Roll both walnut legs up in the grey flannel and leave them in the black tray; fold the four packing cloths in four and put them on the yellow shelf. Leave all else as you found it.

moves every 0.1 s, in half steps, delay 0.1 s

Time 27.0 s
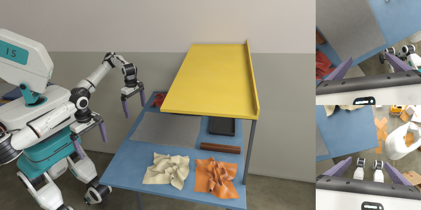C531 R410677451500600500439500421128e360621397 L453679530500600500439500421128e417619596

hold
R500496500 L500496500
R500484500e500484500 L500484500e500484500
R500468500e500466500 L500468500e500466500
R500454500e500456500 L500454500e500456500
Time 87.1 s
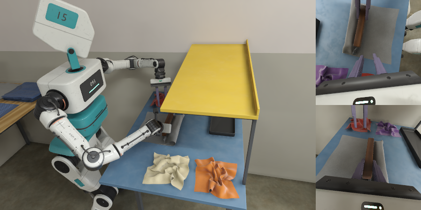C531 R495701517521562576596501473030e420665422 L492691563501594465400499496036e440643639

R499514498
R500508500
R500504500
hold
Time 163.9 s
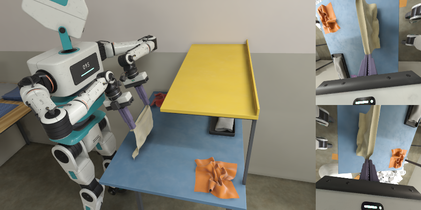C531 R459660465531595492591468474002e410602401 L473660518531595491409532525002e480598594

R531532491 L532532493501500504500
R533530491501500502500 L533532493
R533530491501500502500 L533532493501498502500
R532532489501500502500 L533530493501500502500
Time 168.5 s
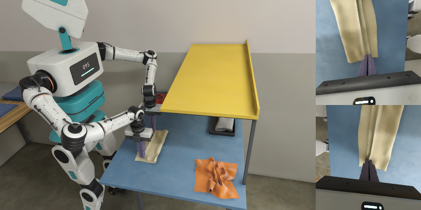C531 R464707466500600500596500473002e414624412 L476706520501600500403500526002e477620592

R495486493 L493490498501500502500
R495484491e499484492 L490486497e504488499
R493484492497500499500 L487486498500502500500
R492484494 L485488501500502500500
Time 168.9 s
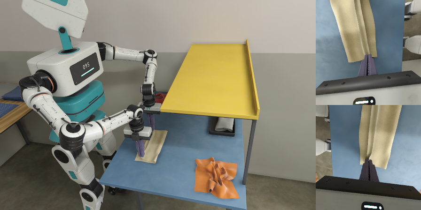C531 R463704465500600500596500473002e414623410 L475704519500600500403500526002e477619592

R488488496 L484490503
R490494497 L486492503
R500504494 L494502502
R508512493 L504512501
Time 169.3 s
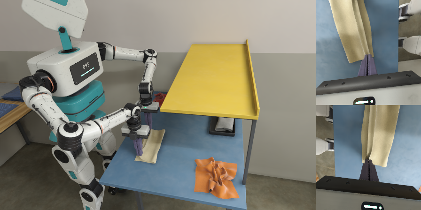C531 R461702465501600500596499473002e413621409 L471702519500600500404500527002e477618592

R513516493 L510518499
R514518493 L514518497
R514516493 L514516497
R513514495 L514514497
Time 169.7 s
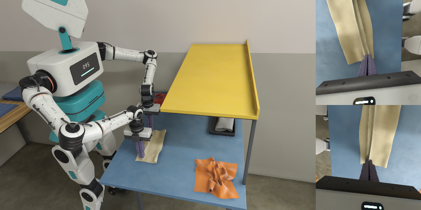C531 R463705464500600500596500473002e413622410 L473705518499600500404499527002e477619591

R509510497 L512510498
R505506496 L509508501
L507508502
R503504497
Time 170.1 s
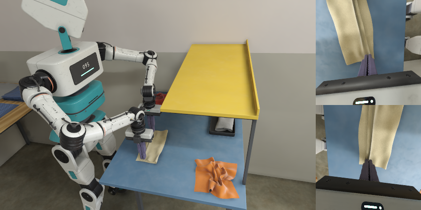C531 R465707463500600500596500474002e414623411 L475707518499600500404499527002e477620590

hold
hold
R501500497 L503506503
R501496496 L503502503
R501492496 L505498502
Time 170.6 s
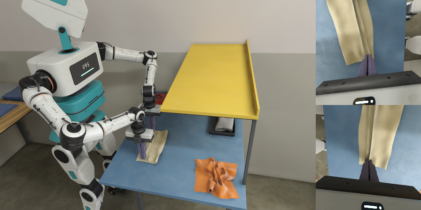C531 R465707463500600500596500473002e414623411 L475706518499600500404499527002e477620590

R501490497501500502500 L505496502
R503492497 L507496502
R506494494 L507496502501498497500
R509498495 L511498500
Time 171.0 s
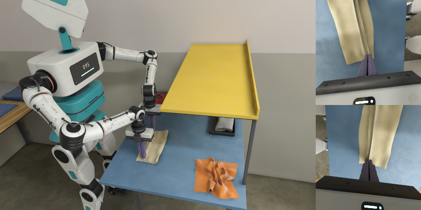C531 R465705463500600500596501474002e414623410 L476706518499600500404499527002e477619591

R511498494 L513500500
R511500494 L513500500
R509500495 L509500501
hold
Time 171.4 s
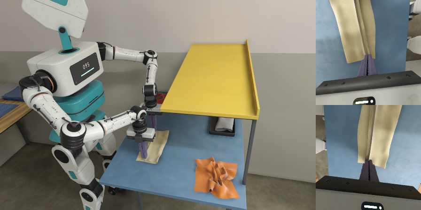C531 R467705463500600501596501474002e414622411 L478705517500600500403500526002e477619590

hold
hold
R501500496498500501526 L503500501502500499526
hold
hold
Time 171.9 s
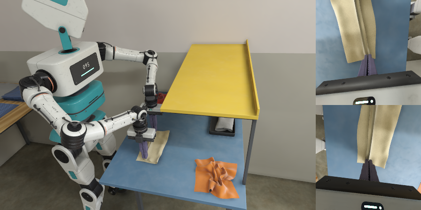C531 R467705462499600500596501474002e415622411 L479705517500600500403500526002e477619590

hold
L500500500
hold
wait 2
R502492499 L500492500498502501500
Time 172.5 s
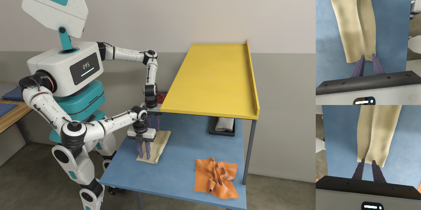C531 R467705462499600500596501474028e415622411 L479705518501600501403500526028e478619590

R502484499502502499500 L500484500496502501500
R499476498504504499500 L500476500492500503500
R499472498504504499516 L499470503492500503500
R500472500503506497500 L499470504492500503500
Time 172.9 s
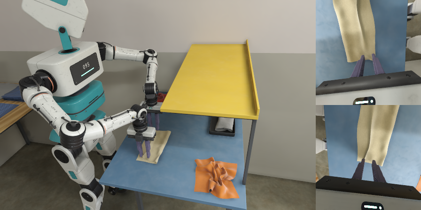C531 R468702462500600501596500472028e414621410 L479702518499600498404500527028e477617592

R501476502503510497500 L500472506491500503500
R501480504504520499500 L503476508489498504500
R504484505506528498500 L505478509491496503500
R503486509505532496500 L505482513491496503500
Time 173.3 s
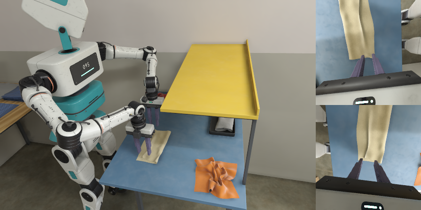C531 R468697462502600503594499466044e413619408 L479697519498600492404500527028e476615599

R503488514503532497500 L506482517490496501500
R505488515503532497500e505496502 L505484521488496502500
R506488517504532499500 L508486523489498504500
R507490519504532499500 L510486524491498503500e482484540
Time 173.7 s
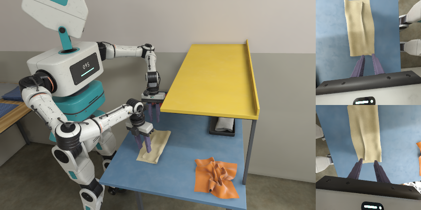C531 R468694464505600505583499445044e412619407 L480692522497599484403500523028e473613608

R505492521503532497500 L510486524491496503500
R505492521503532497500 L510488522490496501500
R505492520505532496500 L510490522490496501500
R505494520505532496500 L507490521491496503500
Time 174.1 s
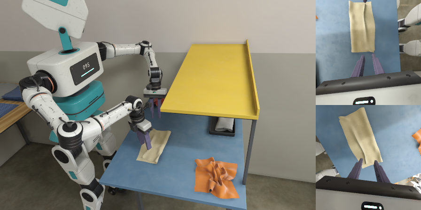C531 R470691468509599506567499426044e413620409 L482689527495597476402500521028e468610616

R506494517503532497500 L508490518491496503500
R506494517501532497500 L508490518492496501500
R504494518501532497500 L508492518494496500500
R504494518501534496500 L508492516494496502500
